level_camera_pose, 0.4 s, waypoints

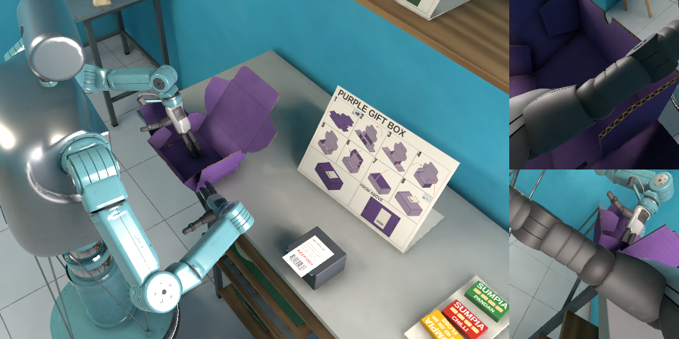R -124 1280 967, -8 98 19, -37 -20 91, 96, tips 122 1 31, 27 143 97, 4 158 97. L -269 1275 1302, -19 96 23, -66 -29 69, 96, tips 122 -1 31, 27 -144 96, 4 -159 94. Base. Camera 2091, -1 74 67, 100 1 0
R469820492492598519463480591096t500500500i500500500m500500500 L433819576481596523434471569096t500500500i500500500m500500500 B500500500

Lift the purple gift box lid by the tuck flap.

R479823475492597522468476592096m501498502 L432821577475593527436463567096i501494491m497516518
